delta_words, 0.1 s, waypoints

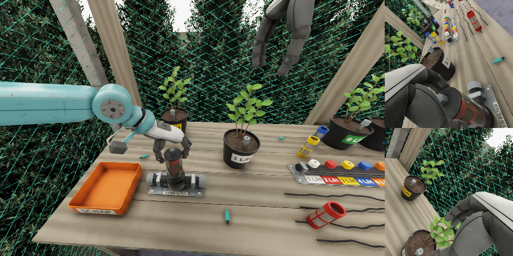R 156 55 282, 0 100 0, -21 0 98, 58, tips 15 11 125, 21 83 126, 4 84 125. L -60 319 264, 0 100 0, -95 0 -32, 55, tips 15 -12 125, 21 -81 126, 4 -82 126. Base. Camera 482, 0 61 79, 100 0 0

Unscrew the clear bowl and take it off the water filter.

R away 1 open 1t500500500i500500500m500500500 L down 1 cw 33 open 1t500501500i500500500m500500500 B500500500
